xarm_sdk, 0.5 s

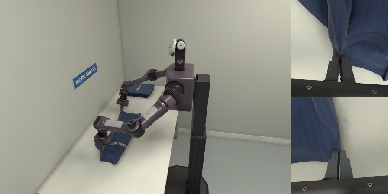R 640 -324 839, 22 0 -97, 97 -1 22, 2. L 586 281 873, 17 0 -98, -98 1 -17, 4. Base. Camera -23 1327 1909, 21 -86 -47, -97 -22 -4
right.set_servo_cartesian([639.8, -324.0, 839.2, 167.1, -0.1, 89.6])
right.set_gripper_position(18)
left.set_servo_cartesian([586.3, 281.2, 872.5, -170.0, 0.0, -90.3])
left.set_gripper_position(29)
base.move(0.0, 0.0, 0.0)

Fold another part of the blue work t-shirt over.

right.set_servo_cartesian([665.7, -321.7, 826.1, 163.1, 0.2, 89.6])
right.set_gripper_position(0)
left.set_servo_cartesian([586.4, 281.5, 872.3, -170.1, 0.0, -90.3])
left.set_gripper_position(1)
